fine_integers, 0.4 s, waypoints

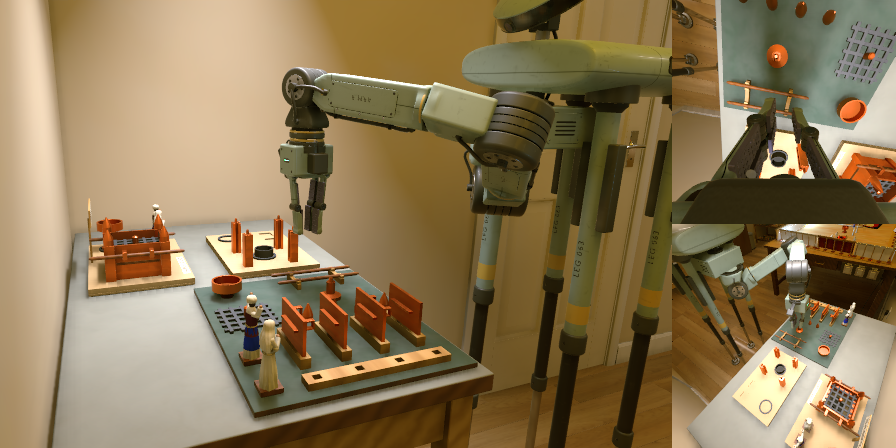R 647 -42 138, 0 1 -100, 98 18 0, 20. Base. Camera 1008 834 383, -42 -87 -25, -90 43 3
64738,-4246,13764,-20073,-24080,-100,2029,0,0,0

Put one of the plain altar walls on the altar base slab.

65943,1192,13247,-10759,-29506,-105,2032,4,1,1
